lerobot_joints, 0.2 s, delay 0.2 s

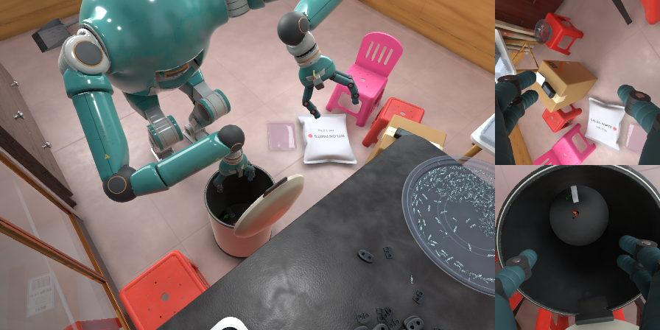R joints 95 40 -56 107 60 -101 -3, 500 -33 387, -1 1 -100, 13 99 1, 89, tips 0 -54 146, 12 52 147, -12 52 148. L joints 149 81 -89 127 -110 95 -54, 606 236 654, 54 29 -79, -48 -67 -57, 88, tips 0 53 146, 12 -52 147, -12 -52 147. Torso joints 72. Camera 913 -301 1242, -43 33 -84, 62 79 0
{"right_j1.pos": 94.9, "right_j2.pos": 39.6, "right_j3.pos": -55.7, "right_j4.pos": 106.8, "right_j5.pos": 60.0, "right_j6.pos": -100.9, "right_j7.pos": -3.0, "right_grip.pos": 71, "right_thumb_x.pos": 0.0, "right_thumb_y.pos": -53.8, "right_thumb_z.pos": 146.4, "right_index_x.pos": 11.5, "right_index_y.pos": 52.3, "right_index_z.pos": 147.5, "right_middle_x.pos": -11.5, "right_middle_y.pos": 52.3, "right_middle_z.pos": 147.5, "left_j1.pos": 149.4, "left_j2.pos": 80.9, "left_j3.pos": -89.4, "left_j4.pos": 127.2, "left_j5.pos": -110.2, "left_j6.pos": 94.9, "left_j7.pos": -54.2, "left_grip.pos": 70, "left_thumb_x.pos": 0.0, "left_thumb_y.pos": 53.3, "left_thumb_z.pos": 145.7, "left_index_x.pos": 11.5, "left_index_y.pos": -51.8, "left_index_z.pos": 147.0, "left_middle_x.pos": -11.5, "left_middle_y.pos": -51.8, "left_middle_z.pos": 147.0, "t1.pos": 72.2}

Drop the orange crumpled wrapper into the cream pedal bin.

{"right_j1.pos": 104.5, "right_j2.pos": 49.7, "right_j3.pos": -61.0, "right_j4.pos": 122.6, "right_j5.pos": 73.2, "right_j6.pos": -100.0, "right_j7.pos": 10.2, "right_grip.pos": 100, "right_thumb_x.pos": 0.0, "right_thumb_y.pos": -75.5, "right_thumb_z.pos": 145.4, "right_index_x.pos": 11.5, "right_index_y.pos": 73.8, "right_index_z.pos": 146.4, "right_middle_x.pos": -11.5, "right_middle_y.pos": 74.5, "right_middle_z.pos": 146.5, "left_j1.pos": 149.5, "left_j2.pos": 81.0, "left_j3.pos": -89.3, "left_j4.pos": 127.2, "left_j5.pos": -110.0, "left_j6.pos": 95.0, "left_j7.pos": -54.3, "left_grip.pos": 70, "left_thumb_x.pos": 0.0, "left_thumb_y.pos": 53.1, "left_thumb_z.pos": 145.5, "left_index_x.pos": 11.5, "left_index_y.pos": -52.2, "left_index_z.pos": 147.0, "left_middle_x.pos": -11.5, "left_middle_y.pos": -52.2, "left_middle_z.pos": 147.0, "t1.pos": 71.2}
